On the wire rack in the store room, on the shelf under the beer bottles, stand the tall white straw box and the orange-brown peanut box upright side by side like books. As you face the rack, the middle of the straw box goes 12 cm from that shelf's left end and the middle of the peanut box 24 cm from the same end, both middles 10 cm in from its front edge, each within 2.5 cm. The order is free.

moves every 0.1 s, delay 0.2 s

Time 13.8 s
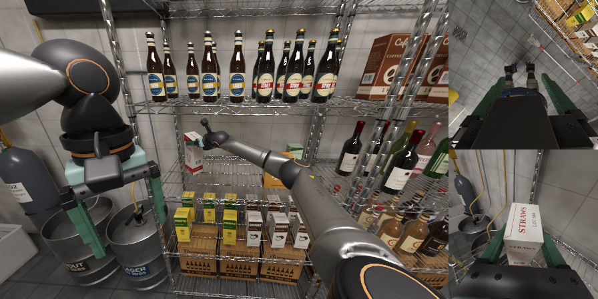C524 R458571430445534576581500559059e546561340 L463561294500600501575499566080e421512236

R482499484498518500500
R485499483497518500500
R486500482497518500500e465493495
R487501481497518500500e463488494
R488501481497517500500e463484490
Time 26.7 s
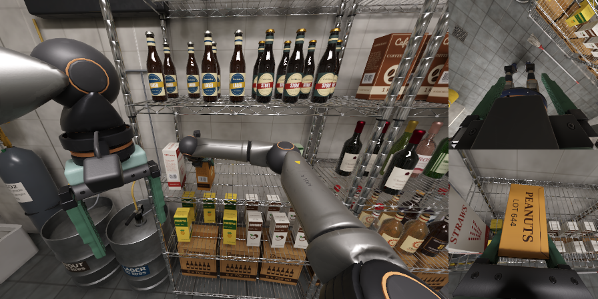C524 R475590406508569572599499489059e538548339 L463560294500600501575499566080e421512236

R496499499501499500500
hold
hold
hold
hold
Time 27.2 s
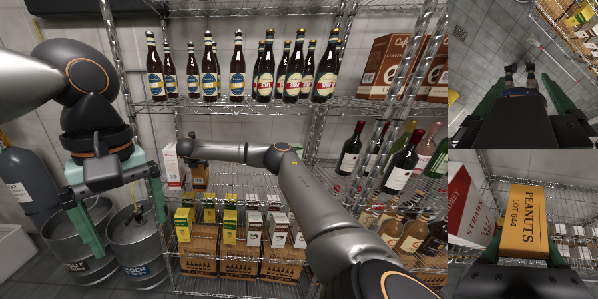C524 R472591406505568573600499494059e537549339 L463560294500600501575499566080e421512236

hold
hold
R501498499
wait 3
R500499500
R500501500
R500503499
R500504499
R500504499
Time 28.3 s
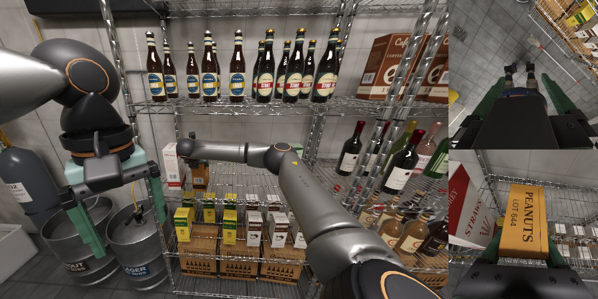C524 R472591406505568573600499494059e537549340 L463560294500600501575499566080e421512236

R500504499
R500503499
R500498499
hold
hold
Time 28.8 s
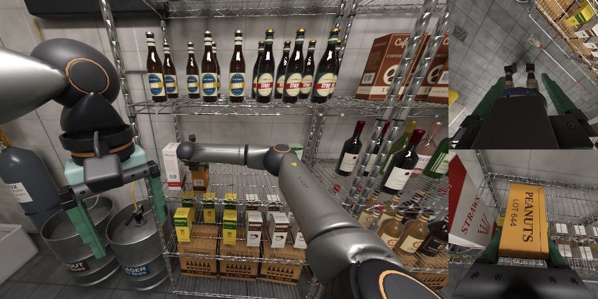C524 R472593406505568573600500494059e537550340 L463560294500600501575499566080e421512236

hold
hold
hold
R500500500500500501521
hold
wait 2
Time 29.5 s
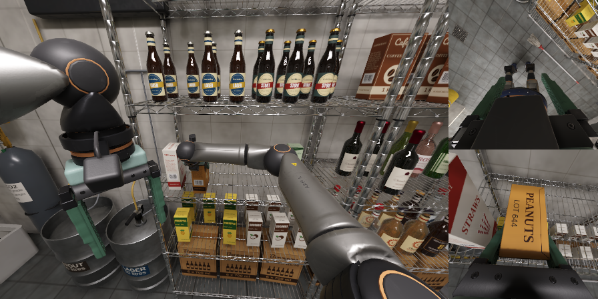C524 R472593406504568573600500494070e537550340 L463560294500600501575499566080e421512236

R500501499
R500499490
R499496479
R499494470
R498494463
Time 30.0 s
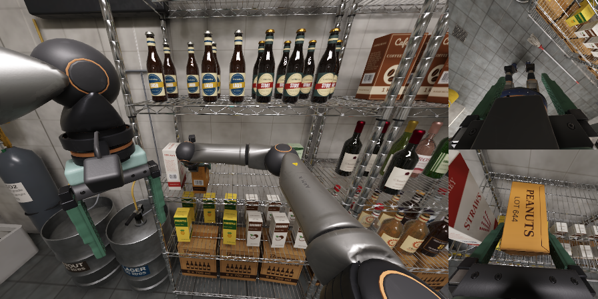C524 R472592402504568573600500494080e539549340 L463560294500600501575499566080e421512236

R498494459
R498493458499500500500
R498493462
R498495469
R499497475
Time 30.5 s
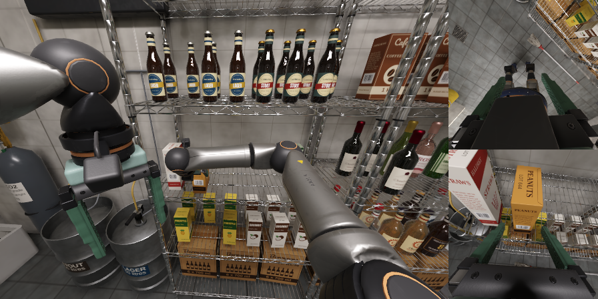C524 R470588381504568573600500495080e540547340 L463560294500600501575499566080e421512236

R499497483
R499498491
hold
hold
hold
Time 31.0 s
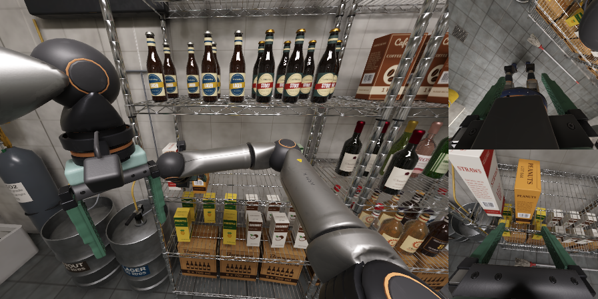C524 R470587372504568573600500495080e539546339 L463560294500600501575499566080e421512236

hold
hold
R500501500
hold
hold
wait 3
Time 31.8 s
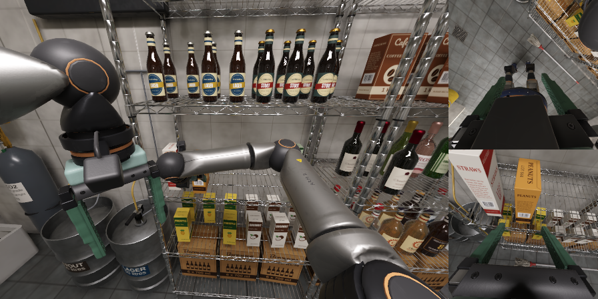C524 R470587372504568573600500495080e538546339 L463560294500600501575499566080e421512236

hold
hold
hold
hold
hold
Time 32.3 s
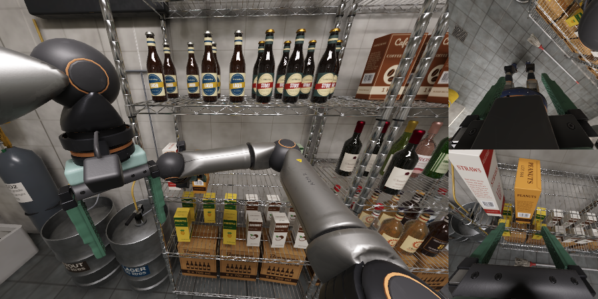C524 R470587372504568573600500495080e538546339 L463560294500600501575499566080e421512236

done
